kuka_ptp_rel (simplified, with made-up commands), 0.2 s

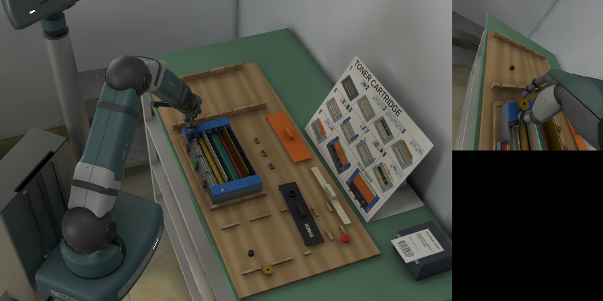R joints -94 42 98 2 0, -1 620 82, 0 0 -100, -7 100 0, 17, tips 8 25 124, 22 68 126, 6 45 69. Torso joints 674. Base. Camera 674 -641 1386, -29 65 -71, 92 40 0

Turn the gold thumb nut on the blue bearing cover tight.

GRIP(5.7)
SET_thumb({thumb_x -3.7, thumb_y 5.6, thumb_z 0.1})
SET_index({index_x 3.9, index_y -5.0, index_z 0.2})
